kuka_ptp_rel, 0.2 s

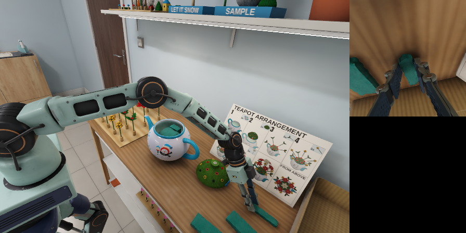R joints 16 76 -19 57 -21 34 -99, 633 -425 28, 8 -55 -83, 99 13 1, 28. Torso joints 386. Base. Camera 136 -513 666, 54 65 -53, 78 -62 4

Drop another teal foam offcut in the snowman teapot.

PTP_REL {A1 -0.64, A2 -2.56, A3 -0.09, A4 2.53, A5 -0.15, A6 0.06, A7 -0.15}
GRIP(25.9)
